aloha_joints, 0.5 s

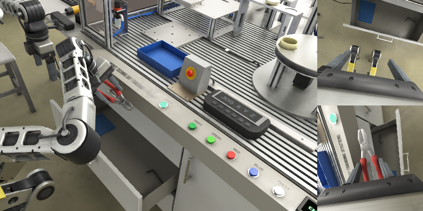R joints 113 54 -86 117 81 -101 -29, 456 -246 462, 48 -21 -85, -87 -3 -49, 50. L joints 119 13 -84 96 -60 99 -93, 342 -9 479, 0 0 -100, 0 -100 0, 110. Torso joints 60. Camera 66 -857 1032, 54 54 -65, 74 -67 6
[2.072, 0.235, -1.458, 1.673, -1.055, 1.733, -1.631, 1.00, 1.978, 0.935, -1.507, 2.037, 1.407, -1.764, -0.512, 0.46, 0.060]

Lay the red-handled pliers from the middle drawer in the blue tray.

[2.068, 0.236, -1.460, 1.679, -1.059, 1.728, -1.629, 1.00, 2.099, 0.771, -1.450, 1.712, 1.405, -1.794, -0.697, 0.37, 0.062]
